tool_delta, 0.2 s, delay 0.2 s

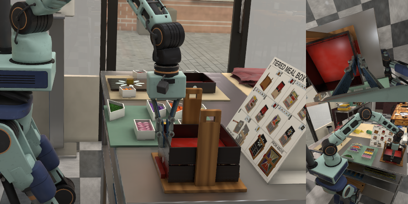R 55 479 1284, 3 100 0, -99 3 -13, 5. Base. Camera 578, 1 28 96, 100 -5 0

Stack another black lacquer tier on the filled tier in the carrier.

R500498502501499500495 B500500500
